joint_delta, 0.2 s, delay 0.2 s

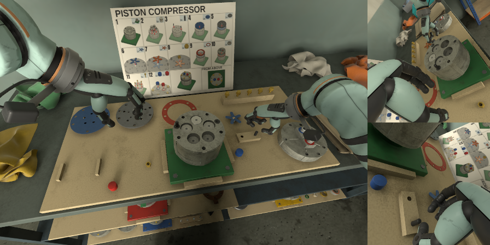R joints 39 54 -9 113 103 -97 16, 508 -231 49, 0 0 -100, 60 80 0, 10, tips 14 23 90, 15 56 91, 6 36 62. L joints 106 82 -71 129 122 -63 26, 430 114 198, -1 0 -100, -44 90 1, 38, tips 13 -13 105, 18 -64 106, 3 -64 105. Torso joints 155. Base. Head -1 37. Camera 206 -2 460, 63 -1 -78, -2 -100 0

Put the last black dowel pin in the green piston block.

R485484496490476514476501t500500500i500500500m500500499 L500500500500500500500501t500501500i500499500 B500500500
